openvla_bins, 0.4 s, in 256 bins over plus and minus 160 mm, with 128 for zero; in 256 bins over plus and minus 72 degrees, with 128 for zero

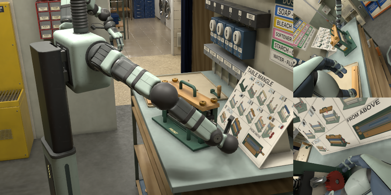R 277 142 1412, -47 -30 83, 70 44 55, 56, tips 13 5 104, 20 74 105, 6 73 105, -8 34 55. L -165 -264 1900, 6 92 38, -70 -24 68, 37, tips 13 -14 104, 20 -64 105, 5 -64 105, -9 -34 55. Base. Camera 1605, -3 -93 -38

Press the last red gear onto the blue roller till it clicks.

138 110 99 126 128 125 179 128 128 128 128 128 128 128 128 128 128 128 128 128 128 128 128 128 128 115 128 128 128 128 128 128 128 128 128 128 128 128 128 128 128
